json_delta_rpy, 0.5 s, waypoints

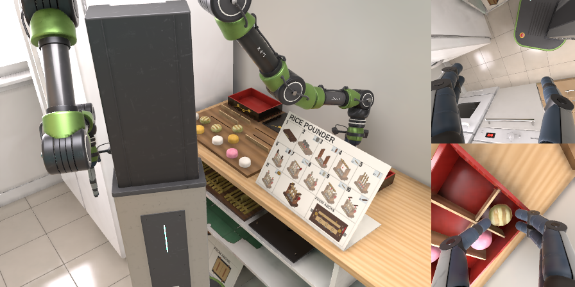R 195 -742 57, 25 -8 -97, 91 -32 26, 41, tips 0 -29 145, 12 28 147, -12 28 147. L 145 223 124, 25 1 -97, -97 -5 -25, 126, tips 0 75 145, 12 -74 147, -12 -74 147. Base. Camera -1011 -32 987, 82 -12 -56, -16 -99 -2

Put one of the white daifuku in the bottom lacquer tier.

{"right": {"position": {"x": 6.9, "y": -1.2, "z": 39.0}, "rotation": {"roll": 0.1, "pitch": 0.7, "yaw": 5.6}, "grip": 0.76, "thumb": {"thumb_x": 0.0, "thumb_y": -28.0, "thumb_z": 0.1}, "index": {"index_x": 0.0, "index_y": 28.1, "index_z": 0.1}, "middle": {"middle_x": 0.0, "middle_y": 27.7, "middle_z": 0.1}}, "left": {"position": {"x": -0.1, "y": -0.2, "z": 0.0}, "rotation": {"roll": 0.0, "pitch": 0.1, "yaw": 0.0}}, "base": {"forward": 0.1, "left": 0.1, "turn_left": 0.0}}
